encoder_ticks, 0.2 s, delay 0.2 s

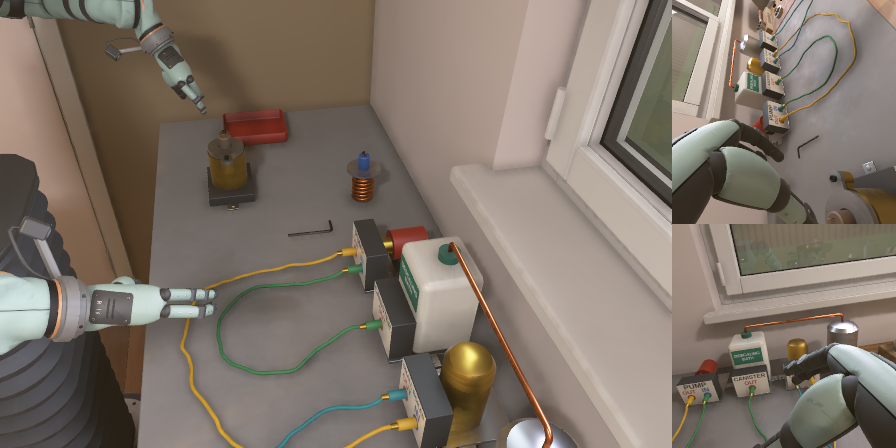R joints -13 33 3 137 53 -63 82, 382 -240 263, 36 70 -62, 89 -45 2, 81, tips 13 -10 103, 18 89 104, 3 90 105. L joints 9 69 -14 121 86 -63 -13, 409 307 234, 27 17 -95, -49 87 2, 47, tips 12 4 103, 13 -76 101, 5 -37 62. Torso joints 327. Base. Camera 473 -740 751, 16 76 -63, 98 -20 1
1899,2423,2083,3608,2652,1327,2986,81,13,-10,103,18,89,104,3,90,105,2150,2838,1887,3430,3027,1326,1896,47,12,4,103,13,-76,101,5,-37,62,327,0,0,2048

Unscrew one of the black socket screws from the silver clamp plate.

1899,2423,2083,3608,2652,1327,2986,81,13,-10,103,18,89,104,3,90,105,2255,2825,1817,3317,3236,1247,1667,31,13,-5,95,14,-59,91,5,-37,63,327,0,0,2048
